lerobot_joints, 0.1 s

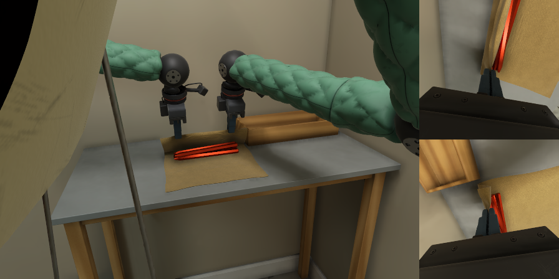R joints 16 38 -28 102 34 -82 -67, 737 -333 87, 28 3 -96, -95 -11 -28, 2. L joints 65 10 -100 87 49 -75 3, 714 -164 89, 27 3 -96, -96 -10 -27, 2. Torso joints 945. Base. Camera -127 -214 400, 93 -5 -37, -8 -100 -5
{"right_j1.pos": 16.1, "right_j2.pos": 37.9, "right_j3.pos": -28.3, "right_j4.pos": 101.6, "right_j5.pos": 33.9, "right_j6.pos": -81.5, "right_j7.pos": -66.7, "right_grip.pos": 2, "left_j1.pos": 64.8, "left_j2.pos": 10.3, "left_j3.pos": -100.5, "left_j4.pos": 87.3, "left_j5.pos": 48.5, "left_j6.pos": -75.0, "left_j7.pos": 3.3, "left_grip.pos": 2, "t1.pos": 945.3, "forward.pos": 0.0, "left.pos": 0.0, "turn_left.pos": 0.0}

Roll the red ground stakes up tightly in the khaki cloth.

{"right_j1.pos": 9.5, "right_j2.pos": 39.5, "right_j3.pos": -26.7, "right_j4.pos": 105.4, "right_j5.pos": 29.0, "right_j6.pos": -71.4, "right_j7.pos": -64.7, "right_grip.pos": 0, "left_j1.pos": 63.5, "left_j2.pos": 9.9, "left_j3.pos": -103.7, "left_j4.pos": 90.7, "left_j5.pos": 38.8, "left_j6.pos": -76.6, "left_j7.pos": 10.4, "left_grip.pos": 0, "t1.pos": 945.3, "forward.pos": 0.0, "left.pos": 0.0, "turn_left.pos": 0.0}
